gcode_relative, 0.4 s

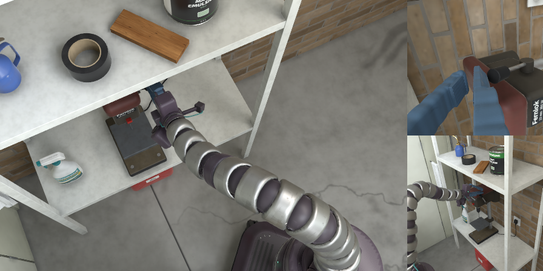R 724 -330 1065, 70 -65 -31, -23 21 -95, 12. Camera 367 215 2319, 10 -32 -94, -95 -32 1

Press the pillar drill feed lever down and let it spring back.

G91 G1 X-34.8 Y32.6 Z-52.0
